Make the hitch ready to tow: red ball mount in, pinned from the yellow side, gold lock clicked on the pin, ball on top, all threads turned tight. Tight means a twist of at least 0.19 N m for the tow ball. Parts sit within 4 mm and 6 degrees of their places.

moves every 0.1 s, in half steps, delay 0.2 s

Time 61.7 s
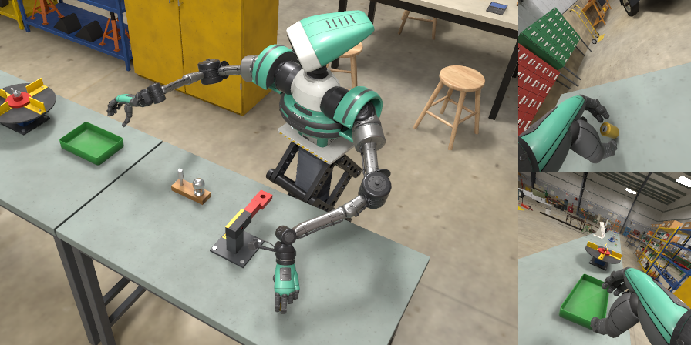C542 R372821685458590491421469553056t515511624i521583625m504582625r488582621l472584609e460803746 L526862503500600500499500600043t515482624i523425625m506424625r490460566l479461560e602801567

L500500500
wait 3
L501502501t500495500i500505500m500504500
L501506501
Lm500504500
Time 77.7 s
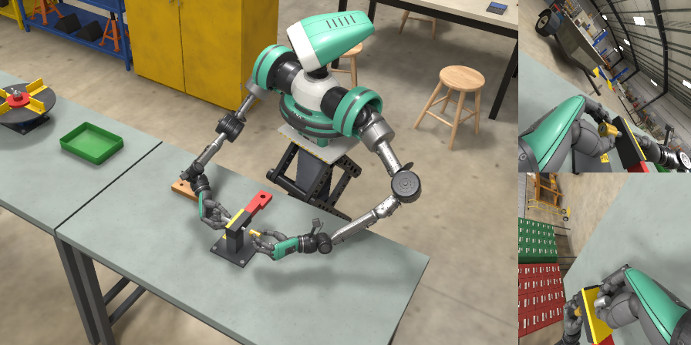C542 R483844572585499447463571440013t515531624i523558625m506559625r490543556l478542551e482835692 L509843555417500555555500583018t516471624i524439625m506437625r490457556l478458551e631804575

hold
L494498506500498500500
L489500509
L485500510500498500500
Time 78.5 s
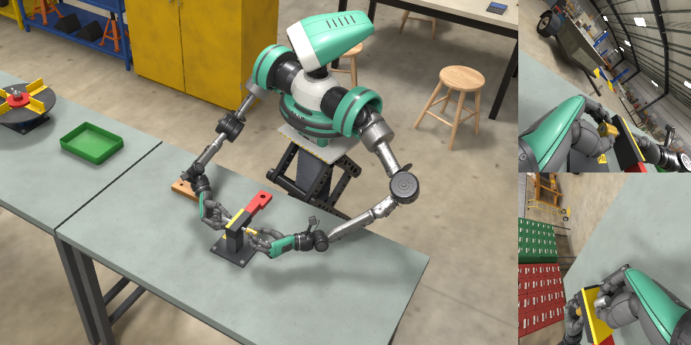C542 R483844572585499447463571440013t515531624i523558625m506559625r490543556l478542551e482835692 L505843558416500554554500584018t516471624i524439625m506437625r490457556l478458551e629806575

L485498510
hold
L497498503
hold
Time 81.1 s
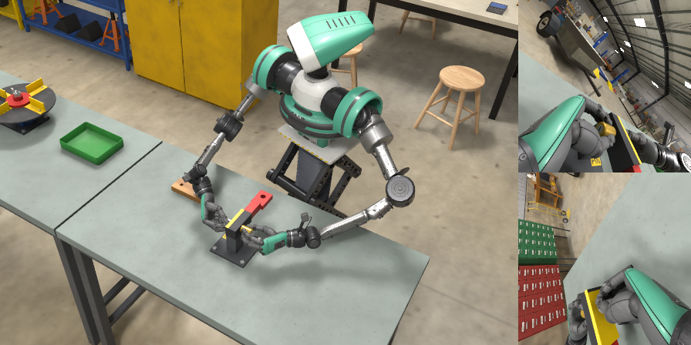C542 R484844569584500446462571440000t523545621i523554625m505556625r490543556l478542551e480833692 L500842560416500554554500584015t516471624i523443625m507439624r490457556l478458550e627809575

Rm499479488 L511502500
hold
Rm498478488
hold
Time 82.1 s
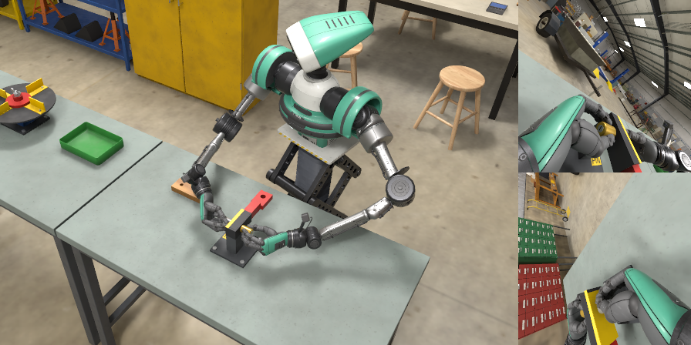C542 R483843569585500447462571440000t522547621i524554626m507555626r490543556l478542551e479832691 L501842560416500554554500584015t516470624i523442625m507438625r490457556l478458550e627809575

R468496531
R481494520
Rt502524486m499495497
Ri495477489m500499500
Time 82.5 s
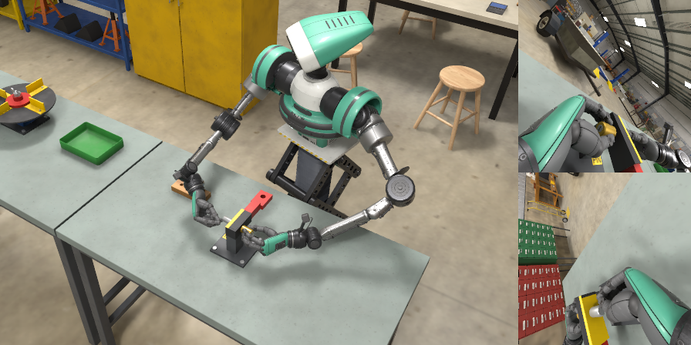C542 R476843573585499447463571440000t518549620i523555626m505540619r490543556l478542551e478832693 L501843560416500554554500584014t516470624i525443625m507438625r490457556l478458550e627809575

Rt502525486
Rm500498500
hold
Rt503516491i495483493m500500501r500501498l500501499 L501498501500500500500
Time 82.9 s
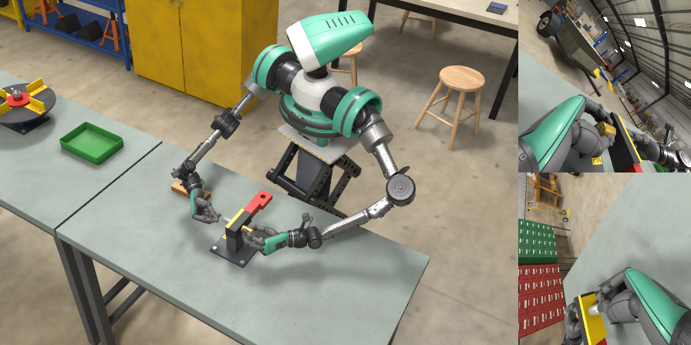C542 R475843574585499447463571440000t517551620i524553626m505537617r490543556l478542551e478832693 L501843560416500554554500584014t516470624i525443625m507438625r490457556l478458550e627809575

Rt501509495i496488496m500503502l500501498
Rt500501498i499492497m500507503
Rt500493501i502495498m500511505r499501498l500501498 Lt505464483
Rt499491502i500498499m500512506r499500500l500500501
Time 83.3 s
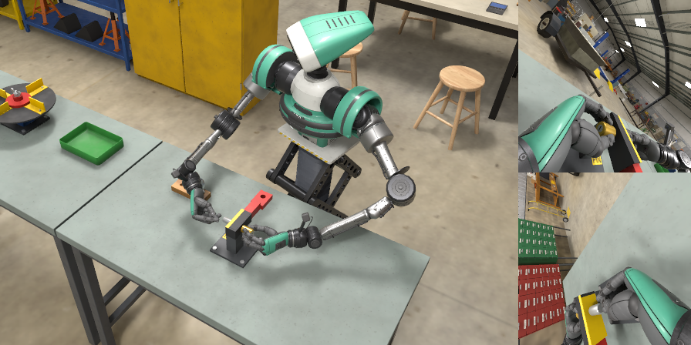C542 R475843574585499447463571440000t515552620i523553626m505538618r490544554l478543549e478832693 L501842560415500553553500585014t516470624i525443625m507438625r490457556l478458550e628809575

Rt499492502m499511507r500499503l501499503
Ri499500500m499511507r500498504l501498504 L504498498
Ri501500500r500498504l501498504 L507498496
Rt498493502r500499503 L510498496
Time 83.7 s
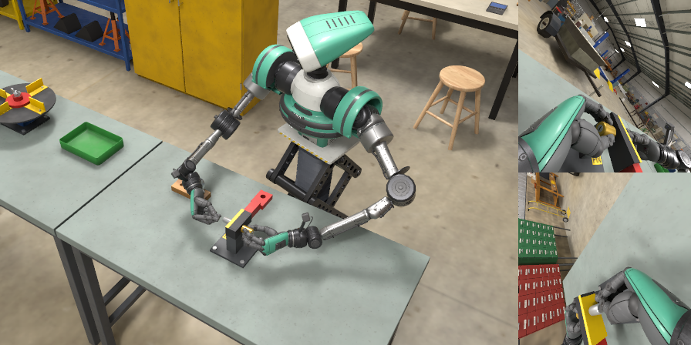C542 R475843574585499447463571440000t515548620i525550626m505539618r490544555l478543550e477832693 L501842560415500553553500585014t516470624i525443625m507438625r490457556l478458550e628809575

Rt498493501i501500500l501499502 L511498494
Rm498511506r500500502
Rt497494501i500501500
hold
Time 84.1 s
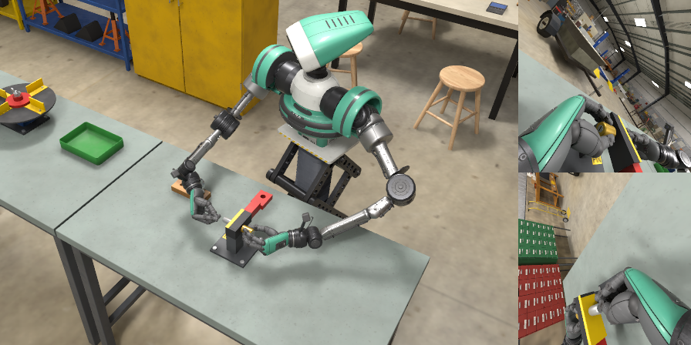C542 R475843574585499447463571440000t516546620i526550626m505542620r490542559l478540554e477832694 L501842560415500553553500585014t516470624i525443625m507438625r490457556l478458550e628809575

hold
R492492506502496504500i502503501 L506500497t505470488i496514494m498515493
R483482512504490510500t500491502i503510503m500506502r500499501l500500501 L501500499t502488497i498505498m499506498
R481474517509482517500t500477503i503525505m501522503r500500502l500500503 Lt500501500i500499500m500499500
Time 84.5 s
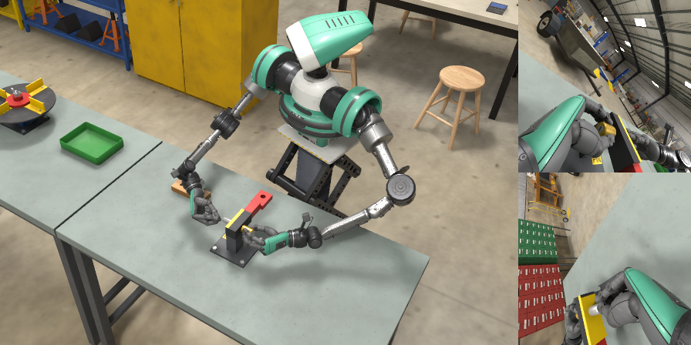C542 R475843574585499447463571440000t513542620i525548625m503550624r490542560l479540554e477832693 L501842560415500553553500585014t516470624i525443625m507438625r490457556l478458550e628809575

R483470517512476522500t500467502i500534502m500531501r500500502l500500503
R482468522512474525500t500472501i498529499m501530499r500500502l500500503 Lt500501500i501498500m501498500
R484472526511472527500t501483500i498519498m502518498r500500502 L504500498t500501500i500498500m501498500
R484474529509472525500t501494500i498512497r500500502 L515500493t500504500i500494500m500495500r500501501l500500501
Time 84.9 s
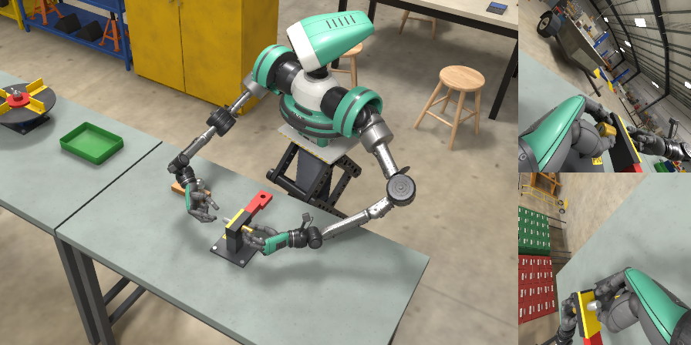C542 R471839578590514459462570439042t513517623i527574630m503574627r490542562l478540557e471824691 L501842560415500553553500585019t516473624i525441625m507437625r490457556l478458550e628809575

R485476530509472525500i499504498r500500502l500500501 L526498484t499509499i499488500m499489500r500502504l501501503
R487478531508474527500 L535492478t499512499i499485500m499487500r500501503l501503504
R487480531505472527500i499498499m501500500r500499501 L536482476t499507500m499492500r500502506l501501504
R488482533502472527500t501501501i499498499r500499501l501499501 L537460472r500500504l500501503
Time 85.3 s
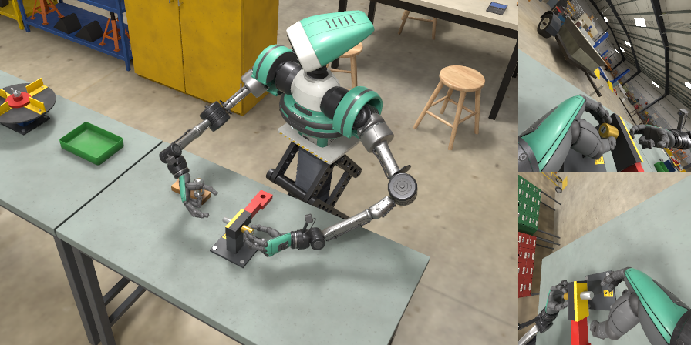C542 R468834585592533479462567437066t514506623i525588627m505586625r490541565l478540559e466816689 L505842558415500553553500585033t515479624i525433625m507429625r490458558l478459552e630806575

R488484533502472527500i499499499 L536440468r500500504l501500502
R488488536501472528500 L537430464t500499500r500500503l500500502
R488486536499472527500 L537432464
R491490536499474527500 L530444468r500500502l500500502
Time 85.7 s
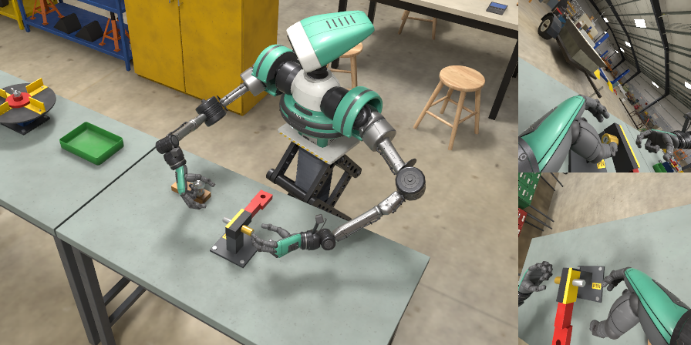C542 R465832593586551498462561430064t515507624i524586625m506586625r490540566l479539560e463811689 L513833551415500553553500585045t515484624i524424625m506423625r490459563l478461556e636797575

R491490536498474528500 L521460478r500500502l501501502
R492492537496472527500 L511480488r500501501l501500502
R491492538495472526500 L504492496r500501501
R492494537492472526500 Ll500500501
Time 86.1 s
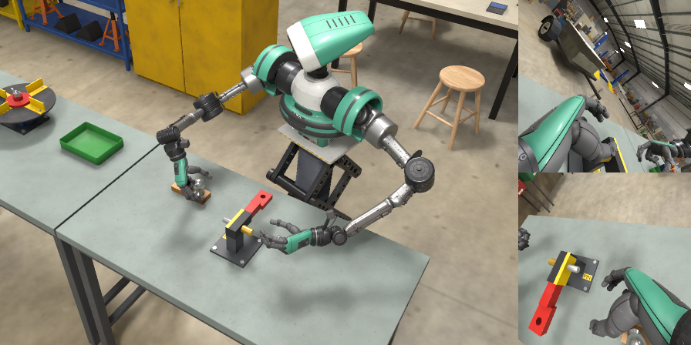C542 R463831600575565511464554424064t515507624i524586625m506586625r490540566l479539560e461809691 L518824546416500554554500584045t515483624i524424625m506423625r490459565l478461558e639791576

R492496537492472526500
R492498537491474524500
R492500537491474524500
R492500537488472524500
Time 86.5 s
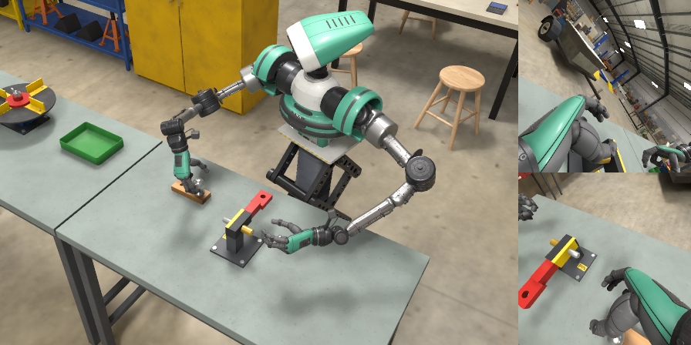C542 R460830609555580521472542414064t515507624i524586625m506586625r490540566l479539560e458808699 L519823545416500554554500584045t515483624i524424625m506423625r490460566l479461560e640791576

R492502537486472523500
R494504536486474523500
R495506534485474522500e494498552
R495508534484472520500
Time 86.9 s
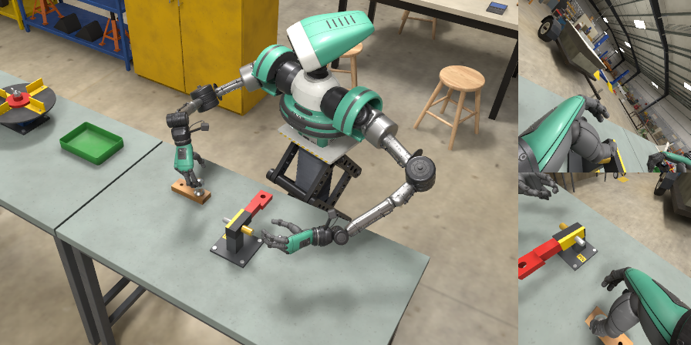C542 R458831617536591522484530406064t515507624i524586625m506586625r490540566l479539560e456809708 L519823545416500554554500584045t515483624i524424625m506423625r490460566l479461560e640791576

R495512534484472520500
R497514533482474519500
R497516530481474517500
R496520524481474517500
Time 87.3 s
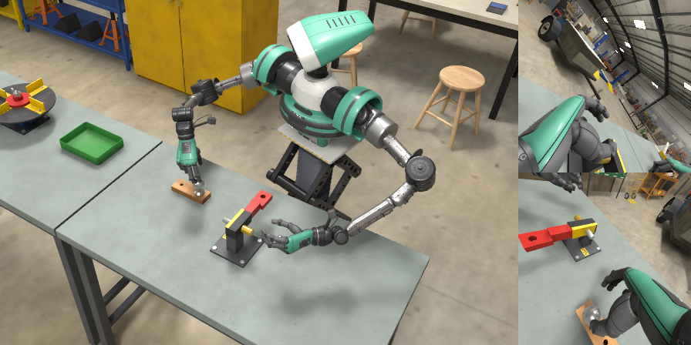C542 R456833623517597516499517401064t515507624i524586625m506586625r490540566l479539560e456809720 L519823545416500554554500584045t515483624i524424625m506423625r490460566l479461560e640791576

R498524520482474516500
R499522513485480510500
R500516508487486507500
R500512503493490504500
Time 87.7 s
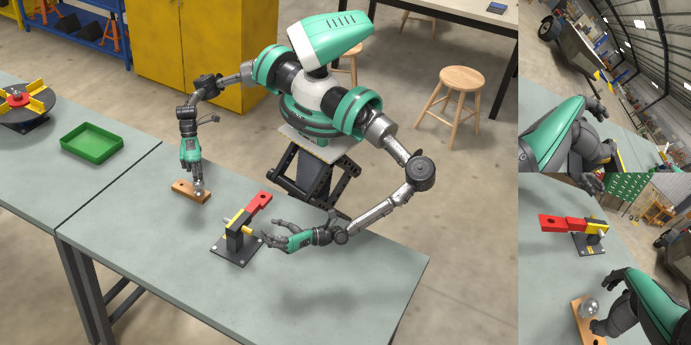C542 R455838628503600504516504401064t515507624i524586625m506586625r490540566l479539560e458810730 L519823545416500554554500584045t515483624i524424625m506423625r490460566l479461560e640791576

R500508503494494503500
hold
hold
hold
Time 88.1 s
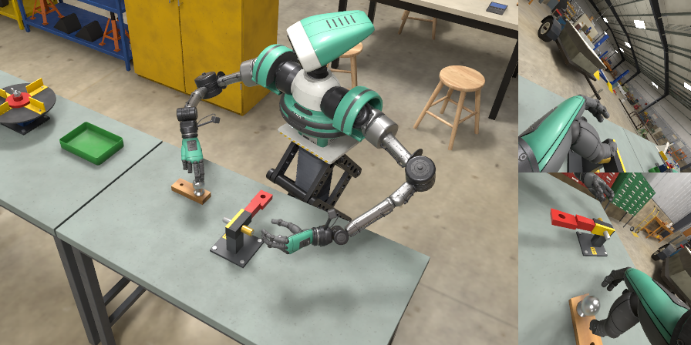C542 R455840628500600499522499402064t515507624i524586625m506586625r490540566l479539560e459810733 L518823545416500554554500584045t515483624i524424625m506423625r490460566l479461560e640791576

R500516497500498500500
R501532496
R503542497500498500500
R501542499499498501500
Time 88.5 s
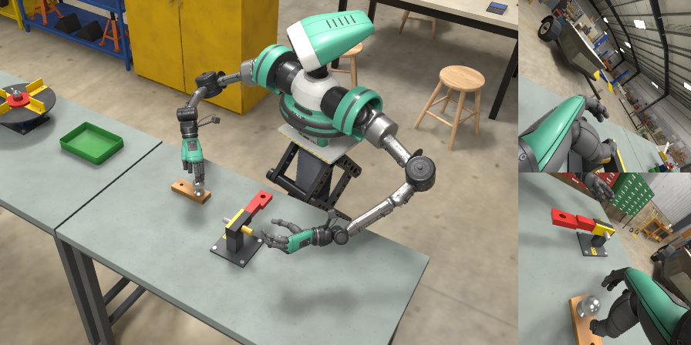C542 R455842628500600499523499403064t515508624i524586625m506586625r490540566l479539560e459812733 L519823545416500554554500584045t515483624i524424625m506423625r490460566l479461560e640791576

R500536500
R500526500
R500516500
R500512500
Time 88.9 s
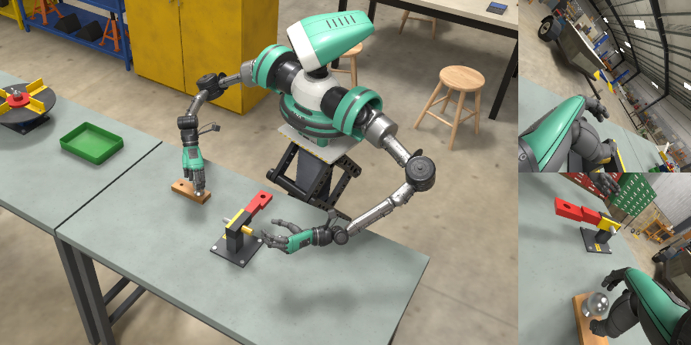C542 R455850628499600498524499403064t515507624i524586625m506586625r490540566l479539560e461814733 L518823545416500554554500584045t515483624i524424625m506423625r490460566l479461560e640791576

hold
hold
hold
R500502500501500496500t500505500i500494500m500495500
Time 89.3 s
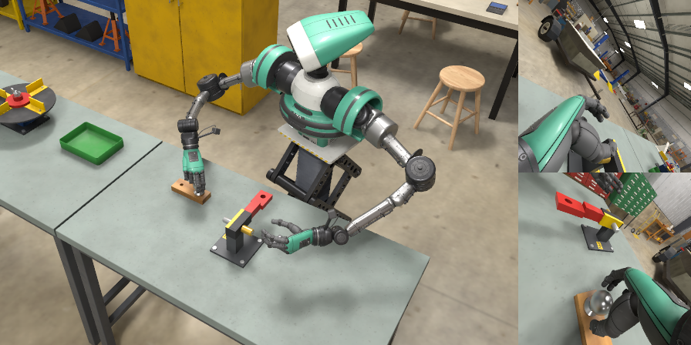C542 R455852628499600498524498403064t515507624i524586625m506586625r490540566l479539560e461814733 L518823545416500554554500584045t515483624i524424625m506423625r490460566l479461560e640791576

R497506500
R497506500501502496500t500505500m500495500
Rt500504500i500495500m500495500
Rt500504500i500495500m500495500
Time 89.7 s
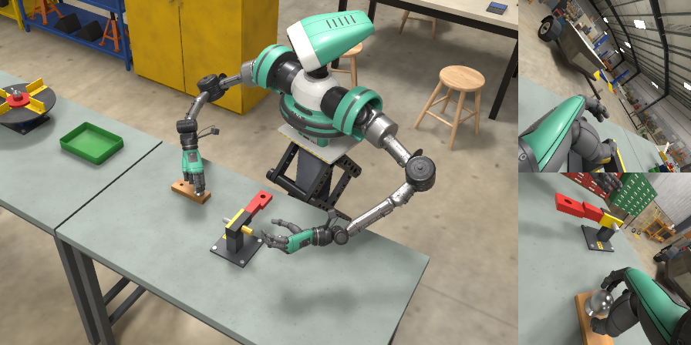C542 R455853628501600499524499403055t515511624i524581625m506582625r490540566l479539560e461814733 L519823545416500554554500584045t515483624i524424625m506423625r490460566l479461560e640791576

Rt500504500i500495500m500495500
Rt500504500i500495500m500495500
Rt500504500i500495500m500495500
Rt500504500i500501500m500495500
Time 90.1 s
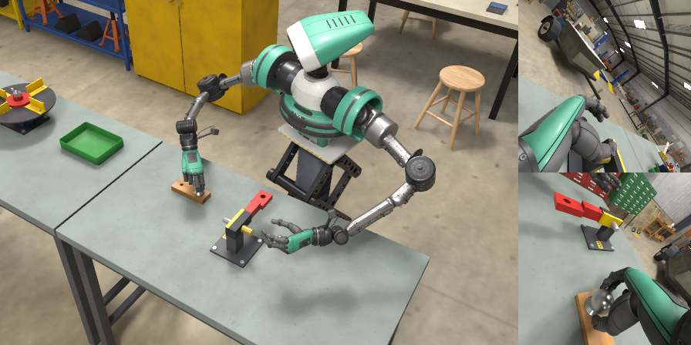C542 R455853628502600499523499403045t515516624i524576625m506576625r490540566l479539560e461815733 L519823545416500554554500584045t515483624i524424625m506423625r490460566l479461560e640791576

Rt500504500i500501500m501500500
Rt500504499i500497499m500498499
Rt501516497i499490499m500492498r500500498l500500498
Rt502526493i499485497m499485495r500500497
Rt502529491i498484496m499483494l501500497
Rt502530491i498483496m500483494r500500497l501501497
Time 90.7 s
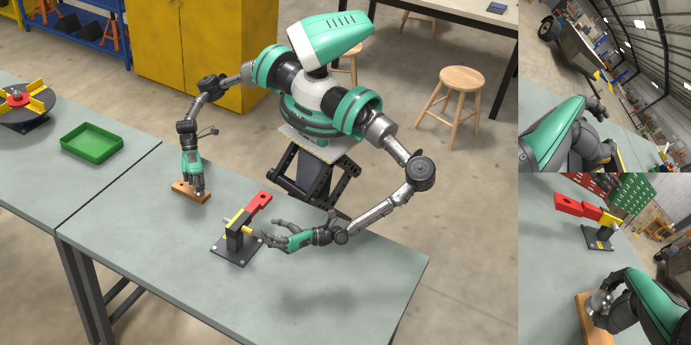C542 R455853628502600499523499403038t516520624i524574625m506574625r490540565l479539559e461815733 L518823545416500554554500584045t515483624i524424625m506423625r490460566l479461560e640791576

Rm500484495r500500497
Rl501500498
Rr500500497l500500498
R501492501
R501480501r500501497l500500498
R500470500
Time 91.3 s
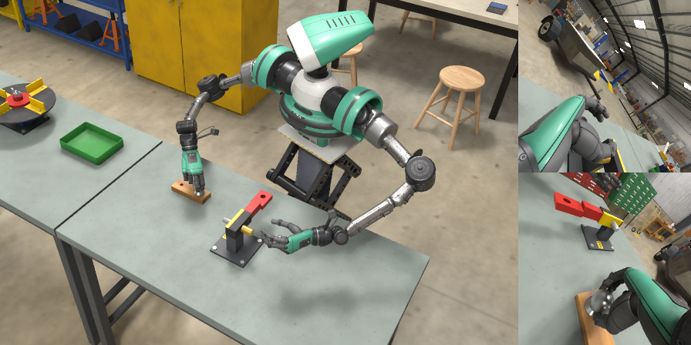C542 R455853628502600499523499403037t515521624i524573625m506573625r490540560l479540554e461815733 L518823545416500554554500584045t515483624i524424625m506423625r490460566l479461560e640791576

R500464500r500501498l500501498
R501458501499498501500
R503454500496496504500
R507454498490490507500r499501499l500501499
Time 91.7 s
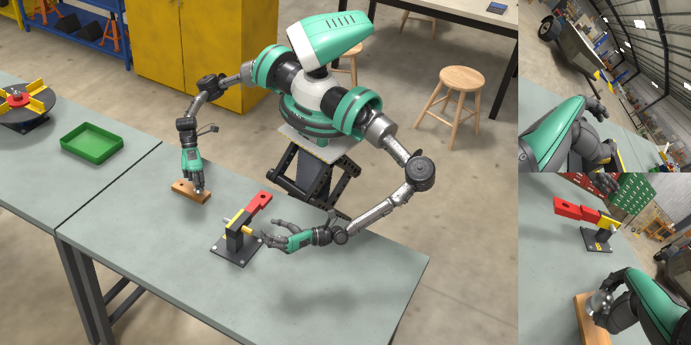C542 R455849628502600499523499403037t515521624i524573625m506572625r490541557l479540552e460813733 L518823545416500554554500584045t515483624i524424625m506423625r490460566l479461560e640791576

R516454498485482513500
R527450495482476516500
R538450492481472517500t503531490r500501499
R546452486483470517500
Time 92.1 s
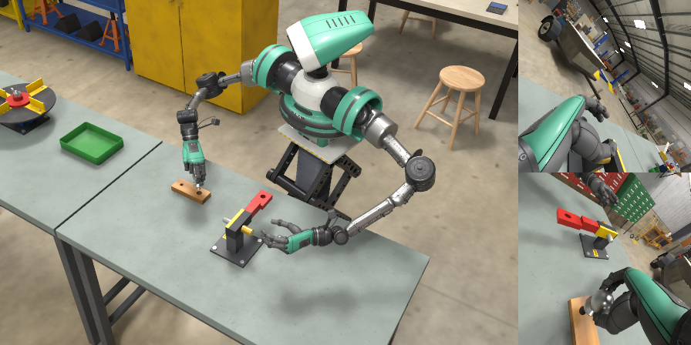C542 R457840627495599491532493406037t515521624i524573625m506572625r490542556l478541551e460811734 L518823545416500554554500584045t515483624i524424625m506423625r490460566l479461560e640791576

R555454483485468516500
R563454477486466514500
R567456476488466513500
R573458473490464510500
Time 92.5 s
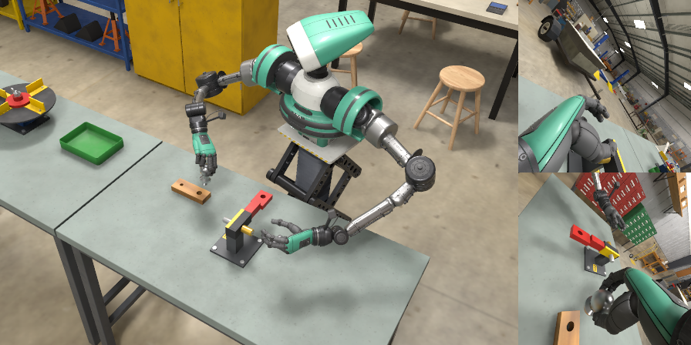C542 R466830623487596477553488416037t516521624i524573625m506572625r490543556l478541551e459811732 L518823545416500554554500584045t515483624i524424625m506423625r490460566l479461560e640791576

R577460471495462509500
R580464468499462507500
R581466467502462504500
R578472467504462504500
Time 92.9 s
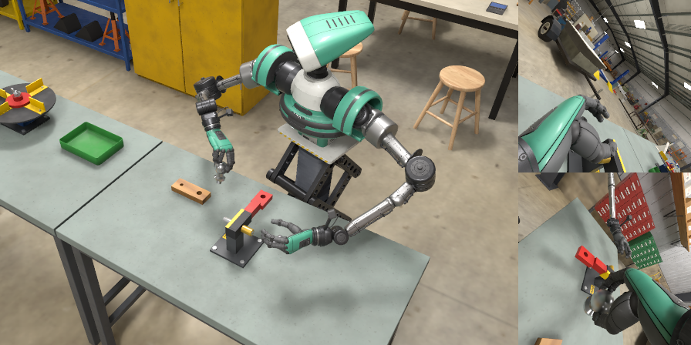C542 R481822617486594468574488434037t516521624i524573625m506572625r490543556l478541551e458812720 L518823545416500554554500584045t515483624i524424625m506423625r490460566l479461560e640791576

R577476468507462504500
R574482468511462503500
R570486470516464501500
R562492473518466501500
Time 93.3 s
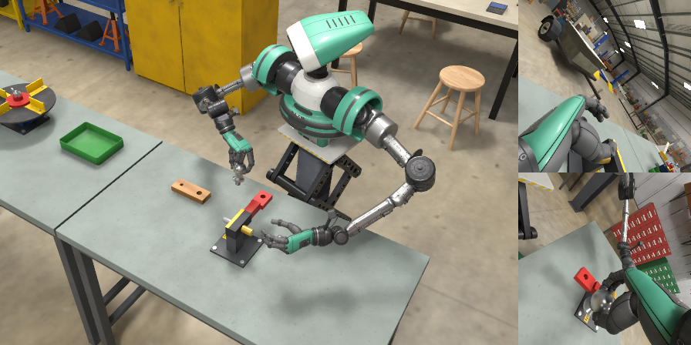C542 R496818611491594468588493454037t516521624i524573625m506572625r490543556l478541551e458812706 L518823545416500554554500584045t515483624i524424625m506423625r490460566l479461560e640791576

R555498475521468501500
R546506478521470501500
R536514482523472499500
R525518488523476499500e523480450
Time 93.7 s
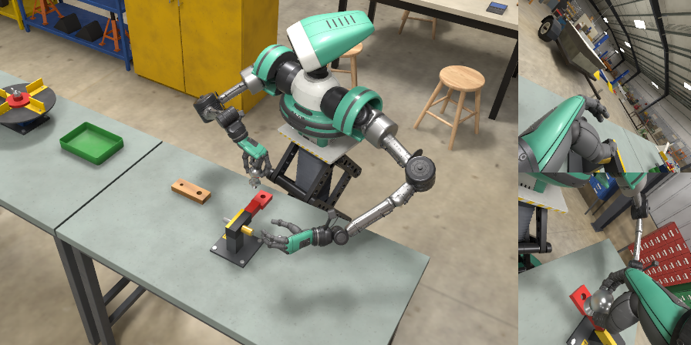C542 R509817605497598480597498477037t516521624i524573625m506572625r490543556l478541551e462808687 L518823545416500554554500584045t515483624i524424625m506423625r490460566l479461560e640791576

R515516493517482500500e513478466
R507512496511490500500e505482480
R501508499508494500500t501530490r500501500e501484490
Re498488496
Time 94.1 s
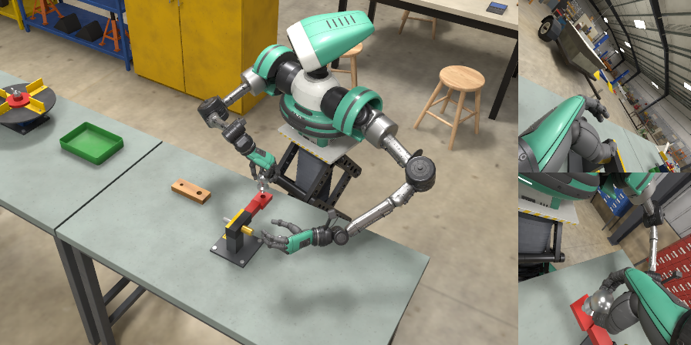C542 R516822602500600496600500495037t516521624i524573625m506572625r490543556l478541551e467803675 L518823545416500554554500584045t515483624i524424625m506423625r490460566l479461560e640791576

hold
hold
hold
R499502501499500499500
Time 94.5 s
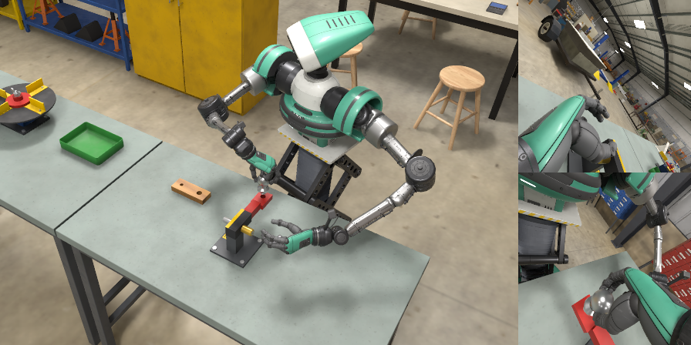C542 R516823602500600499600500497037t516521624i524573625m506572625r490543556l478541551e467802674 L518823545416500554554500584045t515483624i524424625m506423625r490460566l479461560e640791576

R497510500498500496500
R499514499498500496500
R499512499498500496500
R500512500
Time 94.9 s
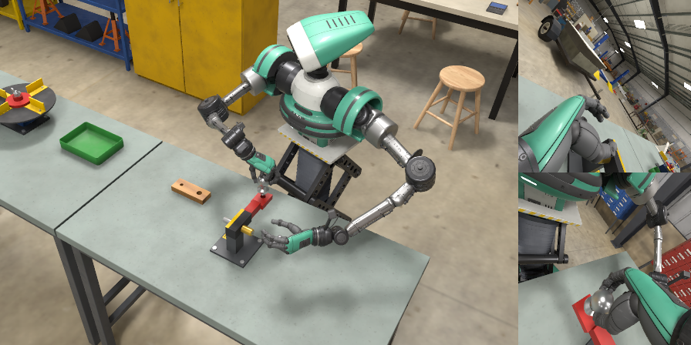C542 R515825602501600498600499497037t515521624i524573625m506572625r490543556l478541551e467803675 L518823545416500554554500584045t515483624i524424625m506423625r490460566l479461560e640791576

R501510501
R501506501
hold
hold
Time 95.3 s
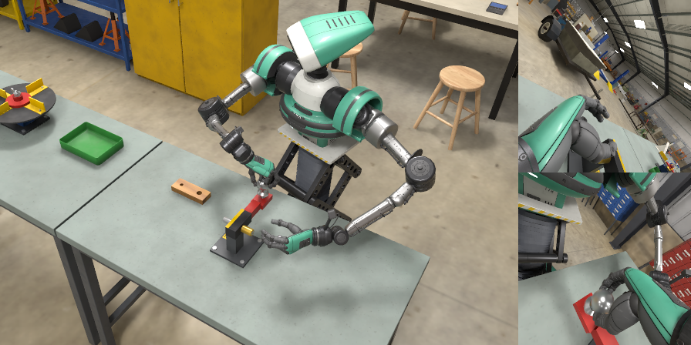C542 R515828602503600498600497497037t515521624i524573625m506572625r490543556l478541551e467805676 L518823545416500554554500584045t515483624i524424625m506423625r490460566l479461560e640791576

hold
R501502501
R501508501
R499506501
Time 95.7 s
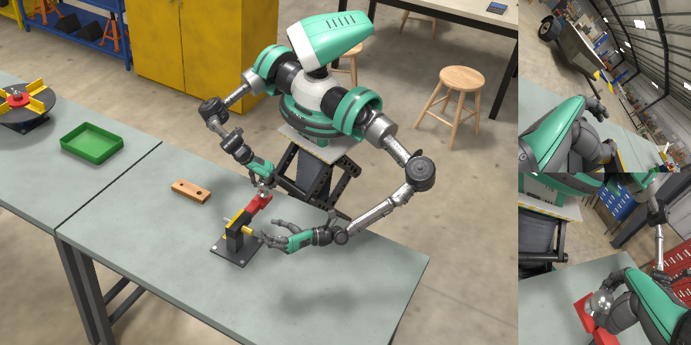C542 R515829602503600497600497497037t515521624i524573625m506572625r490543556l478541551e468805676 L518823545416500554554500584045t515483624i524424625m506423625r490460566l479461560e640791576

R499500501500506500500
R499502501500544500500
R499502501501584499500
R499502501503604497500
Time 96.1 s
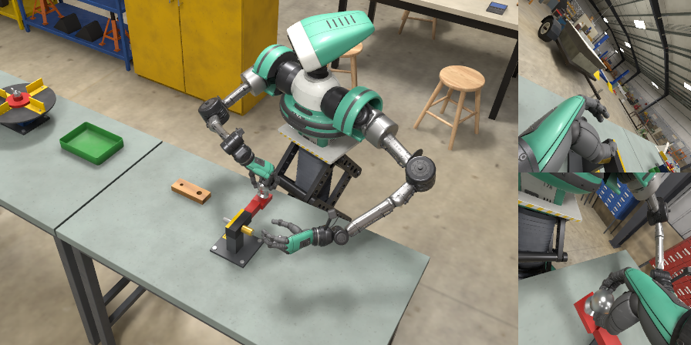C542 R515830602502600497599498485036t515521624i524573625m506573625r490543556l478541551e466807679 L519823545416500554554500584045t515483624i524424625m506423625r490460566l479461560e640791576

R499502501501608496500
R499502501500610497500
R499502501500604497500
R499502499500566497500
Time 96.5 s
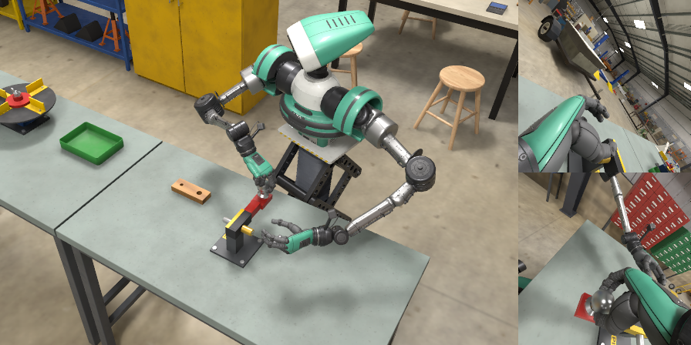C542 R515830602502600497562496421036t514521624i524573625m506573625r490543556l478541551e461810691 L519823545416500554554500584045t515483624i524424625m506423625r490460566l479461560e640791576

R499500499501526499500t504529491
hold
R499502499500500500500
R499504501t503523494i498488497m500488496
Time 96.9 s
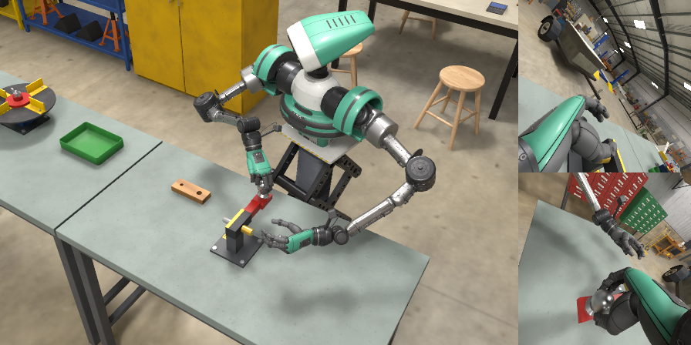C542 R515830602503600497536496407036t515521624i524573625m506572625r490543556l478541551e461810692 L519823545416500554554500584045t515483624i524424625m506423625r490460566l479461560e640791576

R497496506503500503500t500508499i499496499m500496499e494488497
R492488509506500506500t499499500i500501500m500501500
R469488506504496504500t499498500
R446490507501492501500t499498500i500501500m500501500
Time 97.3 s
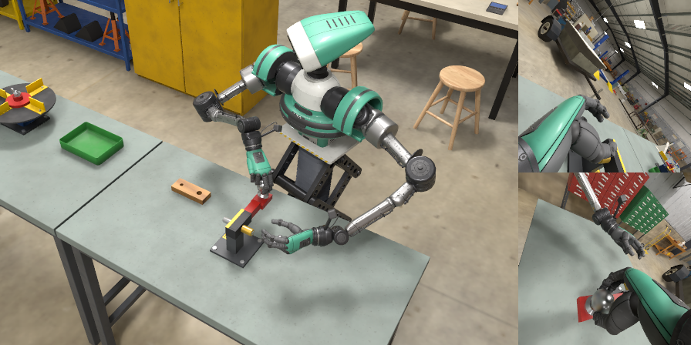C542 R515829602501600499536499407039t515521624i524575625m506575626r490543556l478541551e460809692 L519823545416500554554500584045t515483624i524424625m506423625r490460566l479461560e640791576

R440494526500490500500t500497500m500501500
R450498547500490500500t500493500i498497499m500505500r500499501l500499501
R485498560500490500500t500492500i499496500m500507500r500500503l501498503
R521498565501488499500i501495500r500499505l501498505
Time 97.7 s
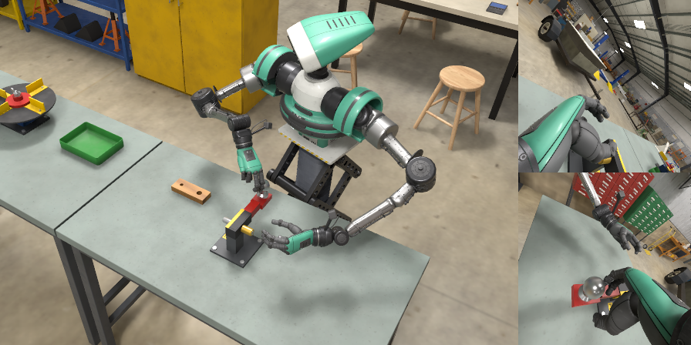C542 R505828605500600499540499408048t515519624i524587626m506576626r490543556l478541551e458807696 L519823545416500554554500584045t515483624i524424625m506423625r490460566l479461560e640791576

R549498553501486499500i502498500r500497505l500499503
R563500532503486500500r500498505l500500502
R567504503501486501500i503503500r500500503l500500502
R567506476503484500500t501500500i501501500m502509501r500501503
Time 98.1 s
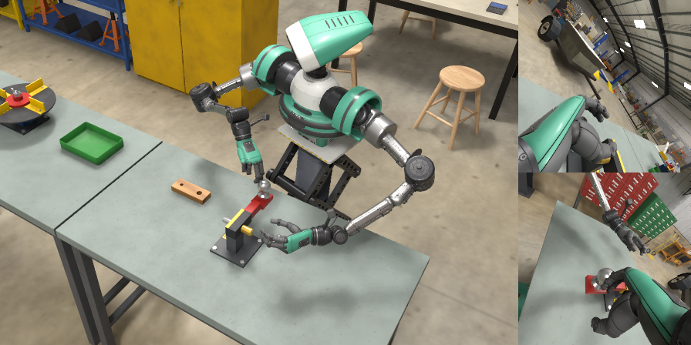C542 R509828616500600499546499411051t514511624i523581625m503574624r490540562l478539555e456808705 L518822546416500554554500584045t515483624i524424625m506423625r490460566l479461560e639791576

R545506447503486500500m502518502r500500502
R511506428503488500500m502525503l500500502
R471506429501490501500m501522502r500499501
R443506443500492500500m499514501r500499501
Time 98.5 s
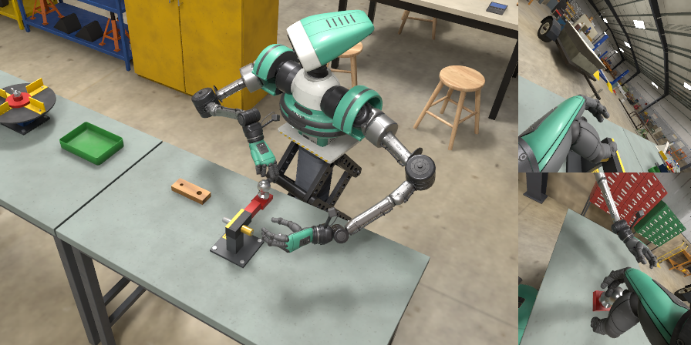C542 R519828610500600500555499416054t515511624i524582625m509579624r490541565l478539557e460809694 L519822546416500553553500584045t515483624i524424625m506423625r490460566l479461560e640791576

R436502472500490500500m498502501r500500501l501500501
R436496497500490500500m498493500
R448496528500490500500i499495500m499491500
R466498550500490500500i499492500
